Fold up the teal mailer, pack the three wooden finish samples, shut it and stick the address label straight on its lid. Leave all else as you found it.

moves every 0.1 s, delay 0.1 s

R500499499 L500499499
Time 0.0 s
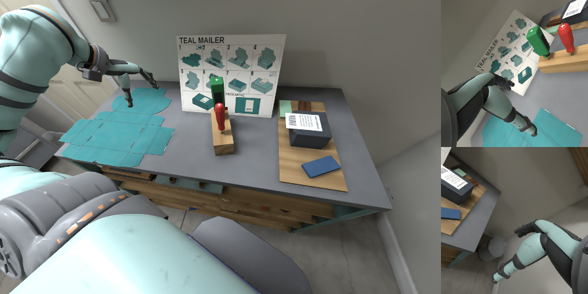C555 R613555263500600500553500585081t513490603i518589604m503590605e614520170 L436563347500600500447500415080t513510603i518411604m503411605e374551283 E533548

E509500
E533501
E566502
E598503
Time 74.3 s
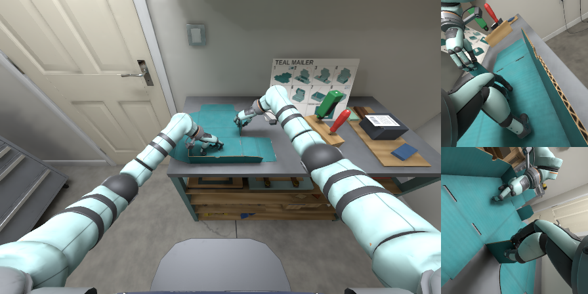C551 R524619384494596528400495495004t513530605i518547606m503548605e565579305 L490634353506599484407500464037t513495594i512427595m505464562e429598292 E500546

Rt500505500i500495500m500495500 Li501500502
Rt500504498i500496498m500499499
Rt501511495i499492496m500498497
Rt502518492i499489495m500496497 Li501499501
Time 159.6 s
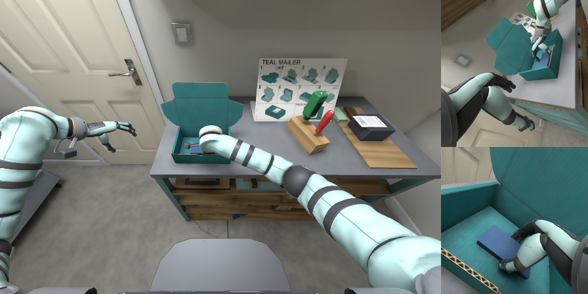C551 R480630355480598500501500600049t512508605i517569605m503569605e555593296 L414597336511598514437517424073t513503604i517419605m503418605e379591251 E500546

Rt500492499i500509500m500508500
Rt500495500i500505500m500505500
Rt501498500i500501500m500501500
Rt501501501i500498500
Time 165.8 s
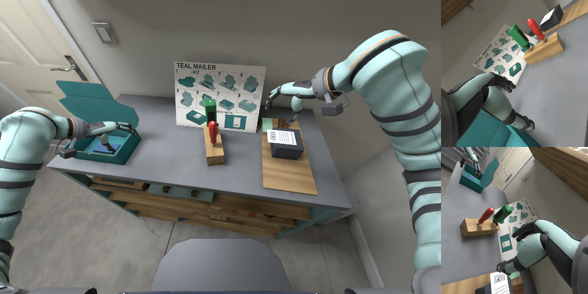C551 R539564334491599511436486576059t513504605i517575606m503576605e611568286 L413597336511599514437517424073t513503604i517419605m503418605e377591251 E500546

hold
hold
hold
hold
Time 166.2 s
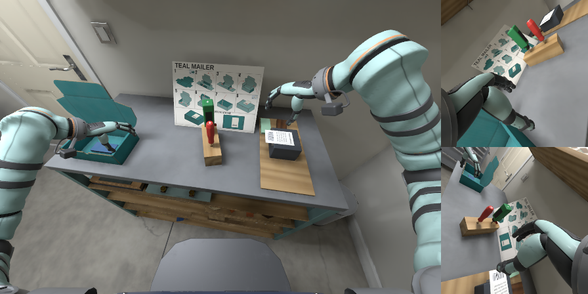C551 R540564334491599511436486576059t513504605i517575606m503576605e612568286 L413597336511598514437517424073t513503604i517419605m503418605e378591251 E500546

hold
hold
hold
hold
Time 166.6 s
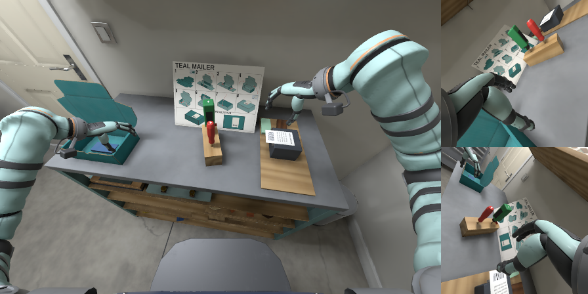C551 R540564334491599511436486576059t513504605i517575606m503576605e612568286 L413597336511598514437517424073t513503604i517419605m503418605e378591251 E500546

hold
Rt500498500i500503499
Rt500489500i501513497m500507499
Rt499478495i500525491m500518495
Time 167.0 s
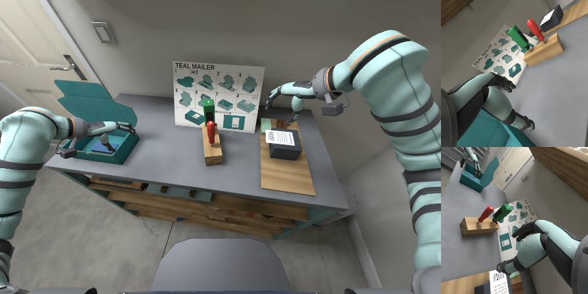C551 R540564334491599511436486576060t513503605i517575605m503576605e612568286 L413597336511598514437517424073t513503604i517419605m503418605e378591251 E500546

Rt500472488i500528487m501527490
Rt499477486i500522487m501525488
Ri500512492m500516491
Rt501494493m500509494
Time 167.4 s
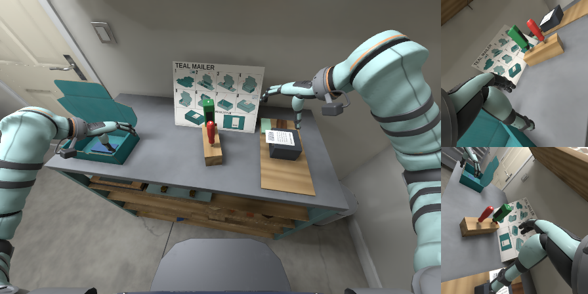C551 R540564334491599511436486576081t512472593i518607592m504605595e612568286 L413597336511598514437517424073t513503604i517419605m503418605e378591251 E500546

Rt501498497
hold
R504511509499506499500
R509530525498515498500
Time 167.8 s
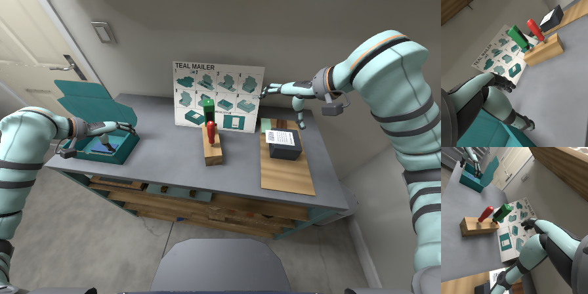C551 R540564334491599511436486576081t513469589i518610590m503610591e612568286 L413597336511598514437517424073t513503604i517419605m503418605e378591251 E500546

R512542535497521498500e489523501
R514544538497523498500e485524503
R514541540497523497500e483520506
R515537543498523497500
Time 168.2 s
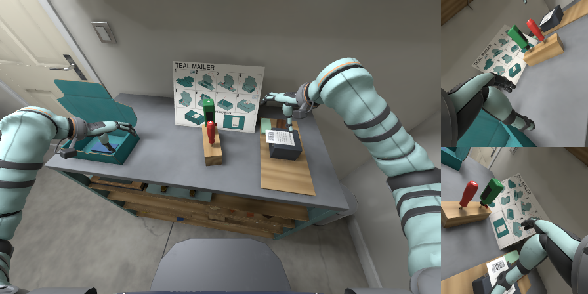C551 R545580348496600507459492591081t513469589i518610590m504611591e608576286 L413597336511598514437517424073t513503604i517419605m503418605e378591251 E500546

R516532546498522497500
R516528549498522497500
R518522552499520497500
R521516553499517497500
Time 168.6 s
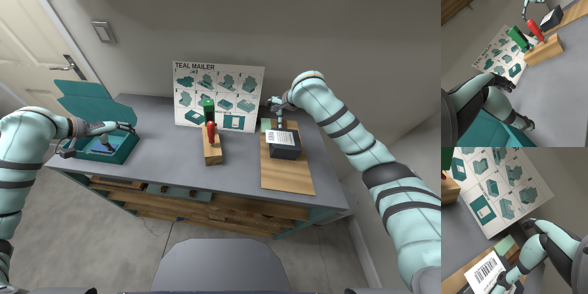C551 R551595368502600502491498600081t513469589i518610590m504611591e598580292 L413597336511598514437517424073t513503604i517419605m503418605e378590251 E500546

R522511550500513498500
R520509544501508498500
R509517529501504499500
R494532510
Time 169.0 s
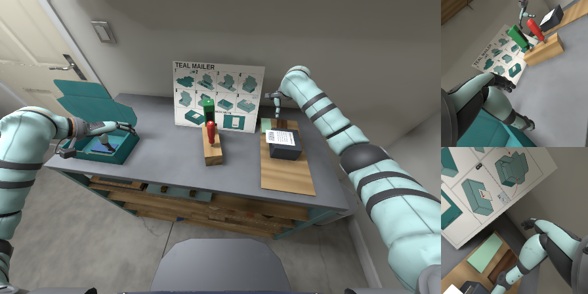C551 R560602390505600498510501599081t513469589i518610590m504611591e586574301 L413597336511598514437517424073t513503604i517419605m503418605e378590250 E500546

R490530499502501499500
R495513497
R499502498
hold
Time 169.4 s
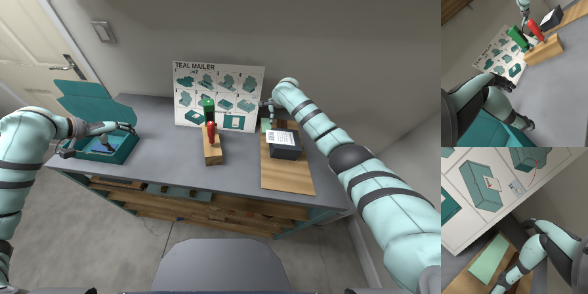C551 R557613392506600499512500599081t513469589i518610590m504611591e582577301 L413597336511598514437517424073t513503604i517419605m503418605e378590250 E500546

hold
hold
R501511500
R502523501
R503529500
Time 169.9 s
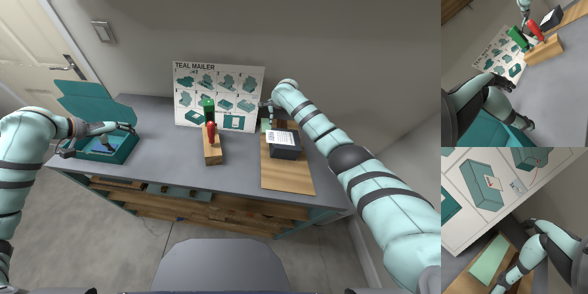C551 R557615393506600499512500599081t513469589i518610590m504611591e581578301 L413597336511598514437517424073t513503604i517419605m503418605e378590251 E500546

R503529499
R502525498
R502518498
R501508498
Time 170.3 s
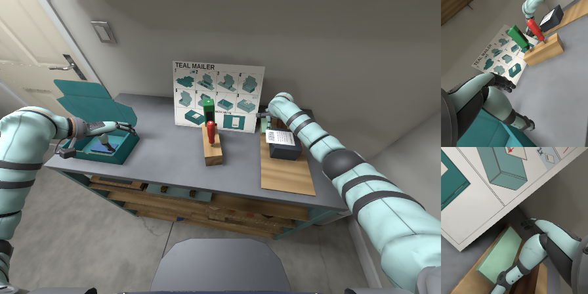C551 R558628393506600499512500599081t513469589i518610590m504611591e579581300 L413597336511598514437517424073t513503604i517419605m503418605e378590250 E500546

hold
R501499499
R501499499t500502503i500497503m500497503
Rt500504504i500495504m500495504
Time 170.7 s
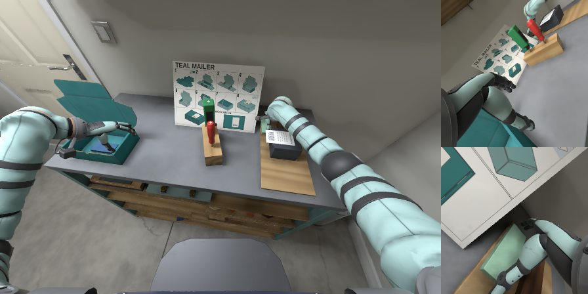C551 R558630393506600499512500599081t513469589i518610590m504611591e579582300 L413597336511598514437517424073t513503604i517419605m503418605e378590250 E500546

Rt500504504i500494504m500495504
Rt500503503i500494505m500495504
Rt500502502m500495504
Rt500502502i500495504m500495504
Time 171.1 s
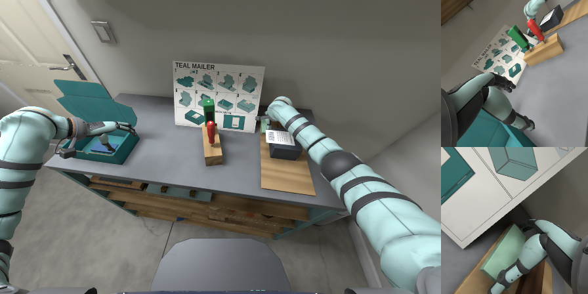C551 R558630393506600499512500599081t513473593i518604595m504605595e578582300 L413597336511598514437517424073t513503604i517419605m503418605e378590250 E500546

Rt500502501i500493504m500495503
Rt500503502i500493505m500494504
Rt500504502i500498501m500495503
Rt500502501i500500499m500495503
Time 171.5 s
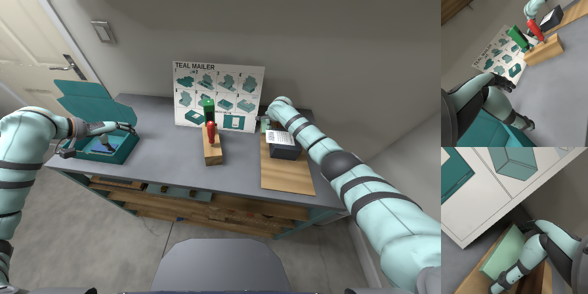C551 R558630393506600499512500599081t513476595i517598599m504599600e579582300 L413597336511598514437517424073t513503604i517419605m503418605e378590250 E500546

Rt500501500i500494503m500499500
Rt500503502i500488505m500498500
Rt500507503i500486505m500497500
hold
Rt499504501i500490504
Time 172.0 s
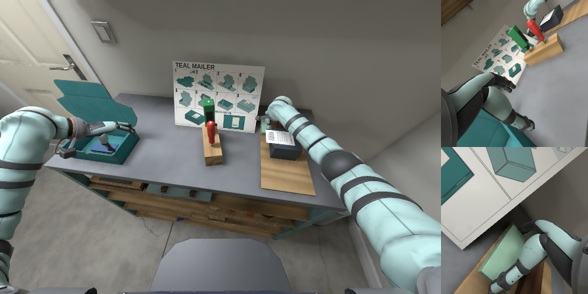C551 R558630393506600500512499599081t513478597i517597601m504596601e579582300 L413597336511598514437517424073t513503604i517419605m503418605e378591251 E500546

hold
Rt499503501
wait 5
R501490499
R503477499
R506465500
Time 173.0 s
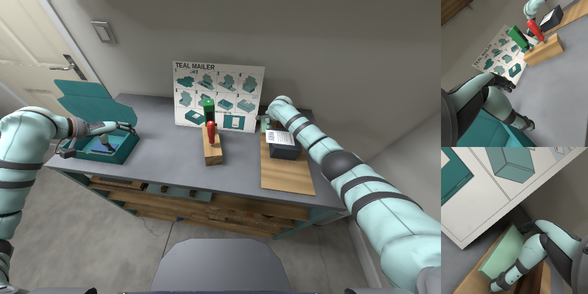C551 R559628393506600500512500599081t513479598i517595601m504597601e579582300 L413597336511598514437517424073t513503604i517419605m503418605e378591251 E500546

R510457501t500506503i500495502m500496502
R509454498500499501500t500506503
R506463495500498501500t500502502i501499499m500498502e510485502
R503481497500498500500t500501501m500498502
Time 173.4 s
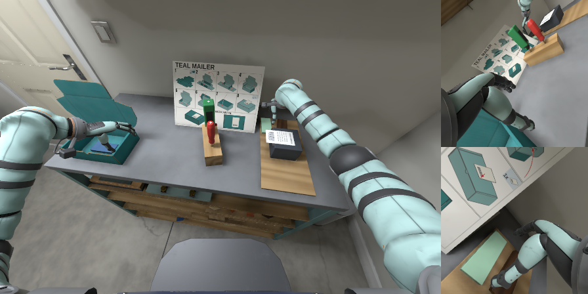C551 R562612393505600500512500599081t513485600i517582606m504592603e583577301 L413597336511598514437517424073t513503604i517419605m503418605e378590250 E500546

Rt500503502i500499499m500497502
Rt500505503i500496500m500496501
Ri500495500m500495500
Rt500505502i500495500m500495500
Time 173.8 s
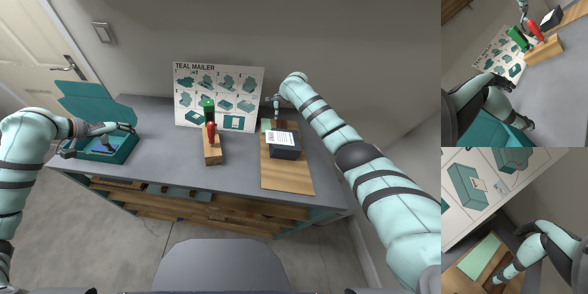C551 R562607393505600500510500600081t512488602i518580605m504589605e585575302 L413597336511598514437517424073t513503604i517419605m503418605e378591251 E500546

Rt500505501i500496500m500495500
Rt500506501i500495500m500495500
Rt500506500i500495500m500495500
Rt500505500i500495500m500495500
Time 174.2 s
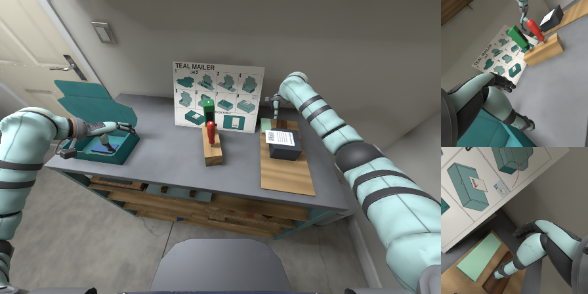C551 R562607393505600500510500600071t513494604i518574605m504582605e585575301 L413597336511598514437517424073t513503604i517419605m503418605e378591251 E500546

Rt500505500i500495500m500495500
Rt500505500i500495500m500495500
Rt500505500i500495500m500495500
Rt500505500i500495500m500495500
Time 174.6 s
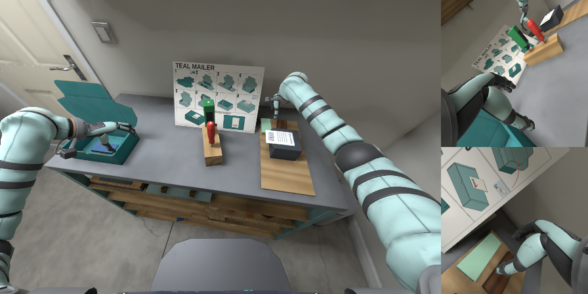C551 R562608393505600500510500600058t513501604i518567605m504576605e585575301 L413597336511598514437517424073t513503604i517419605m503418605e378591250 E500546

Rt500505500i500495500m500495500
Rt500505500i500495500m500495500
Rt500505500i500495500m500495500
Rt500505500i500495500m500495500
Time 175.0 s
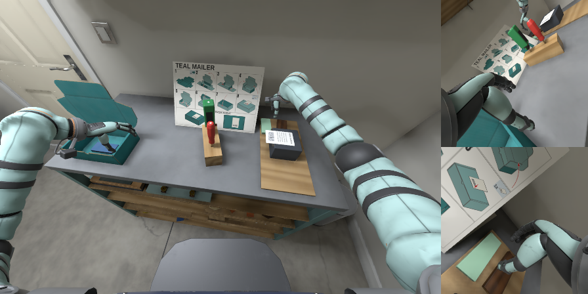C551 R562608393505600500510500600046t513507604i518561605m504570605e585575301 L413597336511598514437517424073t513503604i517419605m503418605e378591251 E500546

Rt500505500i500495500m500495500
Rt500505500i500494500m500495500
Rt500505500i500494500m500495500
Rt500505500i500494500m500495500
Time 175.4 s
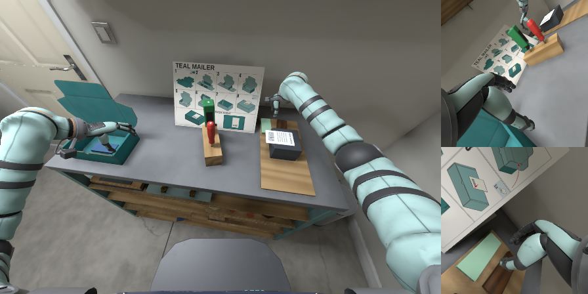C551 R562608393505600500510500600034t513513604i518555606m504563605e585575301 L413597336511598514437517424073t513503604i517419605m503418605e378591251 E500546

Rt500505500i500494500m500495500
Rt500505500i500494500m500495500
Rt500505500i500494500m500495500
Rt500505500i500494500m500495500
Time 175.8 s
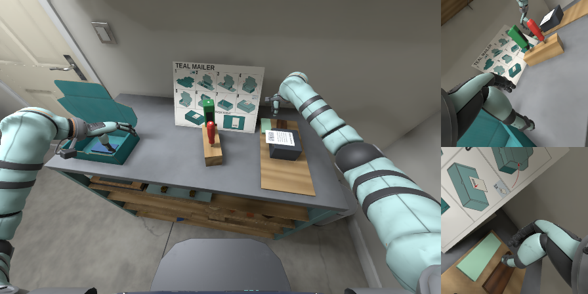C551 R562608393505600500510500600021t513518605i518548606m504557605e585575301 L413597336511598514437517424073t513503604i517419605m503418605e378591251 E500546

Rt500505500m500495500
Rt500505500m499495500
Rt500505500m499495500
Rt500506500m500495500
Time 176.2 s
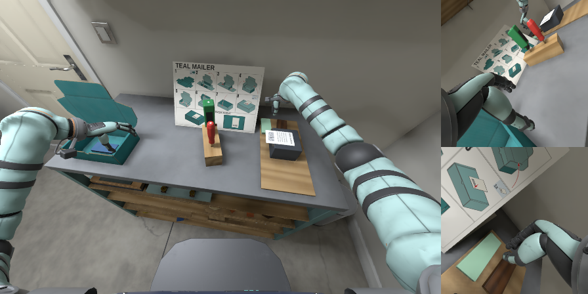C551 R562608393505600500510500600008t513525605i518541605m503550605e585575301 L413597336511598514437517424073t513503604i517419605m503418605e378591251 E500546

Rt500504500i500502501
Rt500497500i500514501m500507500
Rt500490500i500518500m500514500
Rt500484500i500522500m500517500
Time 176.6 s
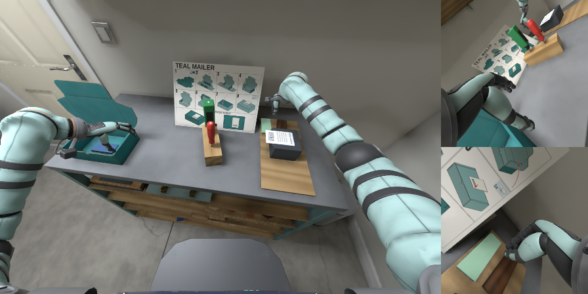C551 R562608393505600500510500600005t513528605i518544606m504548605e585575301 L413597336511598514437517424073t513503604i517419605m503418605e378591251 E500546

Rt500482500i500519500m500517500
Rt500482500i500517500m500517500
Rt500482500i500516500m500513501
Rt500486500i500516500m500518500
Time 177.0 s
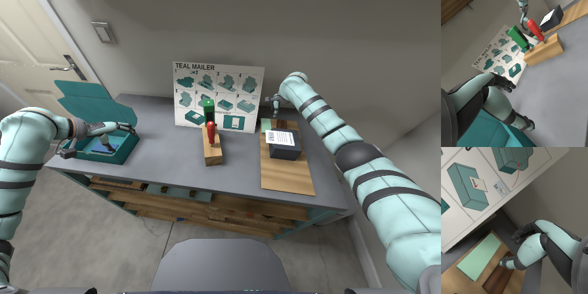C551 R562608393505600500510500600048t513509605i518569606m503570606e585575301 L413597336511598514437517424073t513503604i517419605m503418605e378591251 E500546

Rt500483496i500519496m500515499
Rt500484494i500517493m500519494
Rt502482492i500517490m500519490
R498503499501500500500t497482488i500519487m500517489
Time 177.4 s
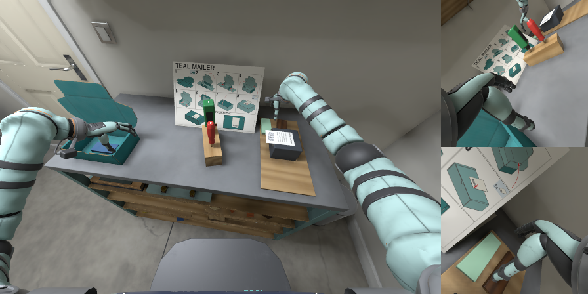C551 R562608393505600500510500600081t513488602i518590604m503591604e585575301 L413597336511598514437517424073t513503604i517419605m503418605e378591251 E500546

R493511499502501500500t498486489
R491518499502501500500t499491492i500508492m500507494
R493521499502500500500t501494494m500505496
R497523499
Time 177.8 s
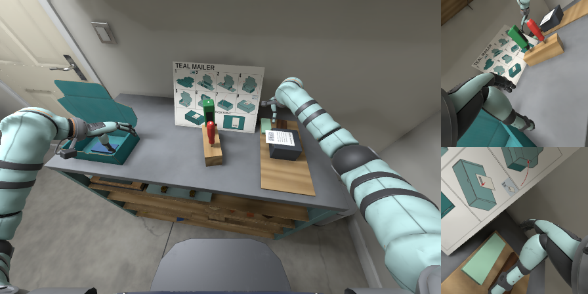C551 R559612393505600502511498599081t512471591i518608592m503608593e583577301 L413597336511598514437517424073t513503604i517419605m503418605e378591251 E500546

R499525498501500500500
R500524498
R501522499
R501520499
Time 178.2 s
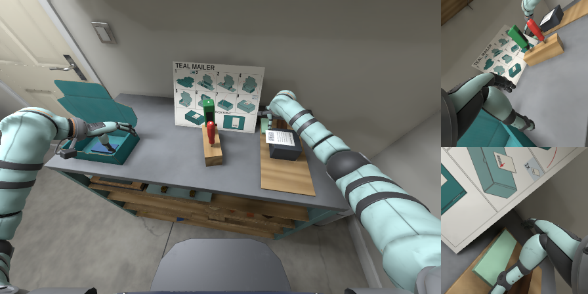C551 R558624393505600503511497599081t513469589i518610590m503611591e581581300 L413597336511598514437517424073t513503604i517419605m503418605e378591251 E500546

R501516499
R501509498
R500503498
hold
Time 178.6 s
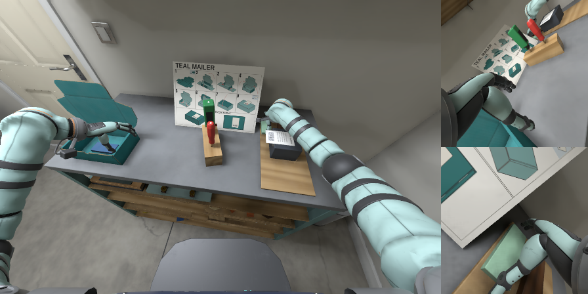C551 R559631393505600503511497599081t513469589i518610590m503611591e580584299 L413597336511598514437517424073t513503604i517419605m503418605e378591250 E500546

hold
Rt500505505i500494504m500495504
hold
Ri500495504m500495504
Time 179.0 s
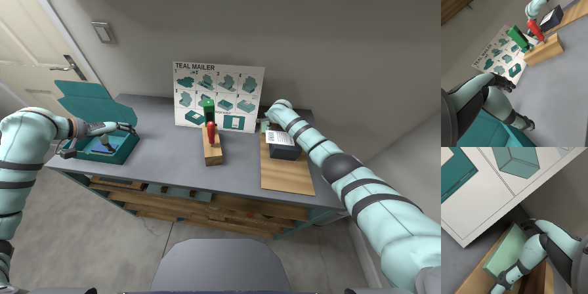C551 R558631394505600503511496599081t513471592i518607592m503608593e580584299 L413597336511598514437517424073t513503604i517419605m503418605e378591251 E500546

Ri500497503m500495504
Rt500497497i500497503m500495504
Ri500495504m500495504
Ri500494504m500495504
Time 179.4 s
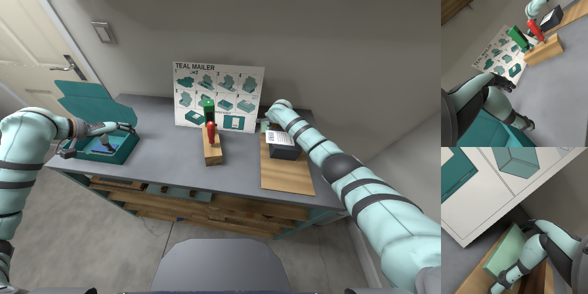C551 R558631394505600503511496599081t513472592i517602596m503602598e580584299 L413597336511598514437517424073t513503604i517419605m503418605e378591251 E500546

Ri500497502m500495504
Ri500500499m500494503
Rm500493503
Rm500494503
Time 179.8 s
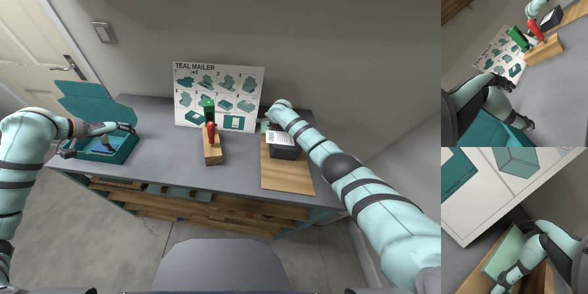C551 R558631394505600503511496599081t513470590i517599598m503595603e580584299 L413597336511598514437517424073t513503604i517419605m503418605e378591251 E500546

Rt500502502i500498501m500499500
Rt500505504i500495503m500498500
Rt500508506i500493504m500496500
Rt500505503i500496502m500497500
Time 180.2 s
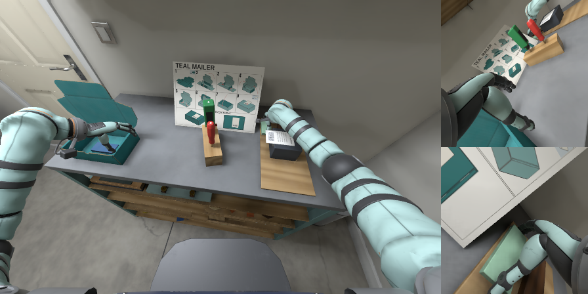C551 R558631394505600503511496599081t513472592i517596599m503595603e580584299 L413597336511598514437517424073t513503604i517419605m503418605e378591251 E500546

R501499499m500496501
Rt499503502
hold
Rm500496501
hold
Rt499501500i500497501m500494501
Rt499502500i500496502
Rt499504502i500494503m500493502
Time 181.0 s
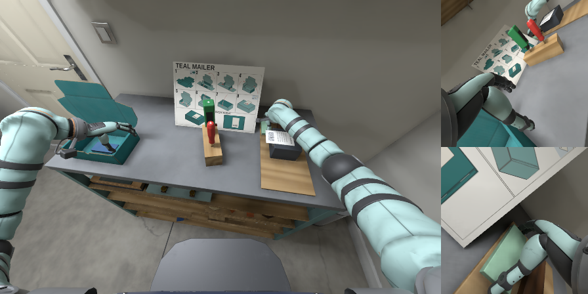C551 R558631394505600503511497599081t513473593i517596600m503595603e579584299 L413597336511598514437517424073t513503604i517419605m503418605e379591251 E500546

Rt500506504
Ri500496502
hold
Ri500493502m500492501
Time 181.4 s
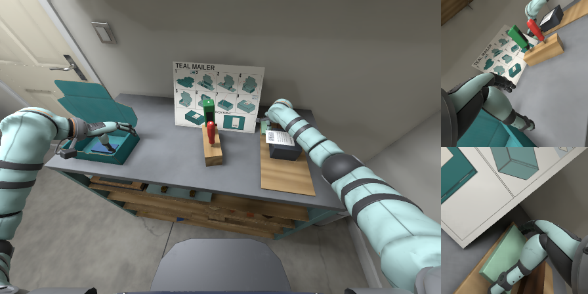C551 R558631394505600503511497599081t513475594i517595600m503594604e580584299 L413597336511598514437518424073t513503604i517419605m503418605e379591251 E500546

hold
hold
R501495500t498501500i500492503m501490502
R501490500
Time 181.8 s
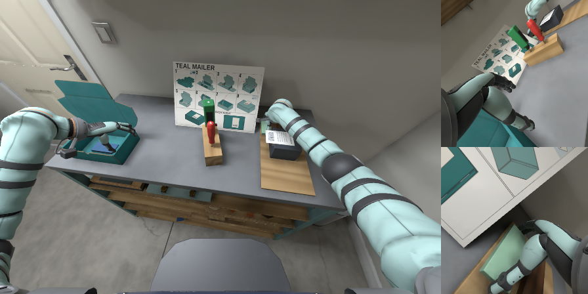C551 R558631394505600502511497599081t514476595i518596600m503595603e579584300 L413597336511598514437517424073t513503604i517419605m503418605e379591251 E500546

R501488499
R501488498t501506503m500493501
R501491498t502510505i500495503m500496501
Ri500495503
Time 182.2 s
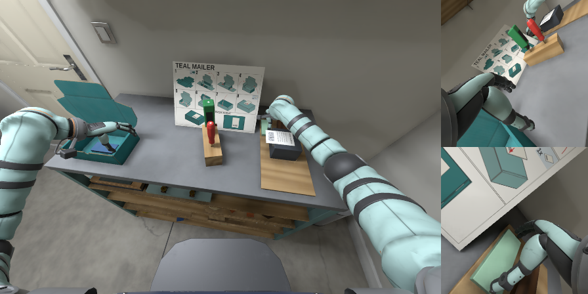C551 R558627393505600503511497599081t512481598i517588603m504586605e581583299 L413597336511598514437517424073t513503604i517419605m503418605e378591250 E500546

Rt500497499i500505499
Rt500499501i500502500m500496500
Ri500495501
Rt500502501i500496502m500496500
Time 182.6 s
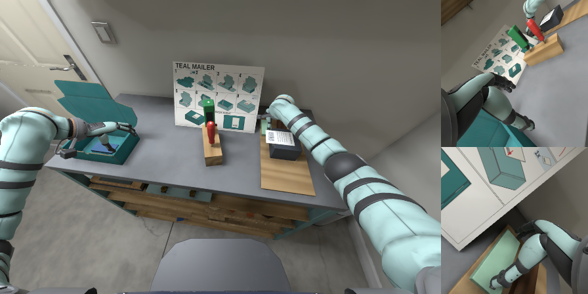C551 R558626393505600503511496599081t513483600i518589604m504582606e581583299 L413597336511598514437517424073t513503604i517419605m503418605e378591251 E500546

Rt500500499i500497501m500496500
Rt500505502i500495500m500496500
Rt500499500i500495500m500495500
Rt500495498m500495500
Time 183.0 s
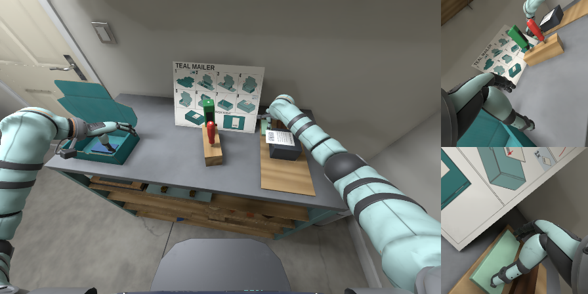C551 R558626393505600503511496599080t513486601i517581606m504577606e581583299 L413597336511598514437517424073t513503604i517419605m503418605e378591251 E500546

Rt500496498i500497500m500495500
Rt500503502i500496500m499495500
Rt500499499i500496500m499495500
Rt500499499i500496500m500495500
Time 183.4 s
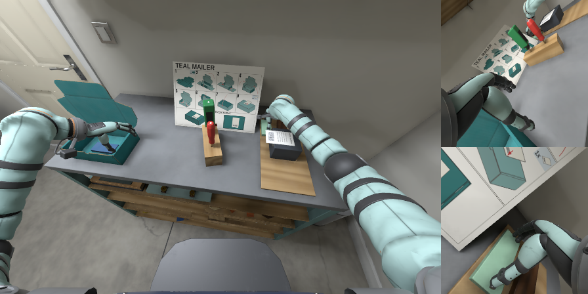C551 R558626393505600503511496599077t513484601i517577606m503571606e581583299 L413597336511598514437517424073t513503604i517419605m503418605e378591251 E500546

Rt500504502i500496500m500494500
Rt500506503i500496500m500494500
Rt500506503i500496500m500494500
Rt500507503i500496500m500494500
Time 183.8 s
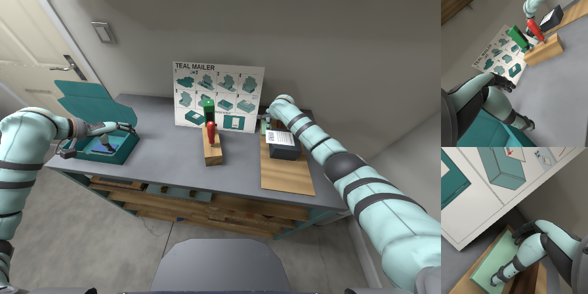C551 R558626393505600503511496599068t513487602i517572606m503564606e581583299 L413597336511598514437517424073t513503604i517419605m503418605e378591251 E500546

Ri500496500m500494500
Rt500505502i500496500m500494500
Rt500504501i500495500m500494500
Rt500505500i500495500m500494500
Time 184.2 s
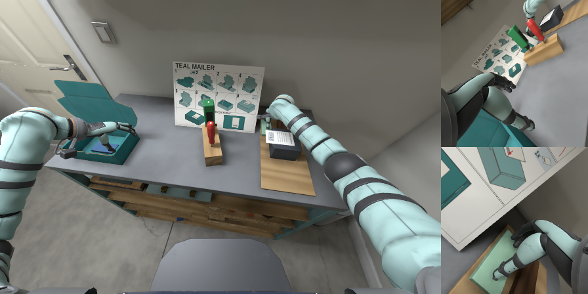C551 R558626393505600503511496599056t513493605i517567606m503556606e581583299 L413597336511598514437517424073t513503604i517419605m503418605e378591251 E500546

Ri501495500m500494500
Rt500503500i501494500m500494500
Rt500504500i500494500m500494500
Rt500504500i500494500m500494500
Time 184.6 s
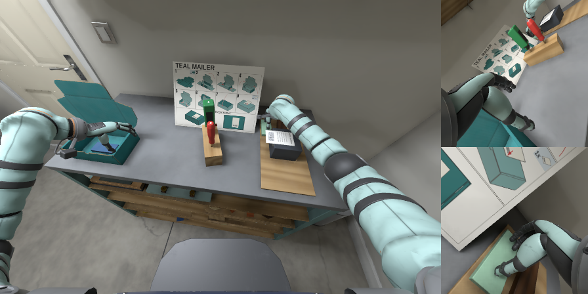C551 R558626393505600503511496599044t513498605i518560606m503549606e581583299 L413597336511598514437517424073t513503604i517419605m503418605e378591251 E500546

Ri500494500m500494500
Rt500504500i500494500m500496499
Rt500504500i500494500
Rt500505500i500494500
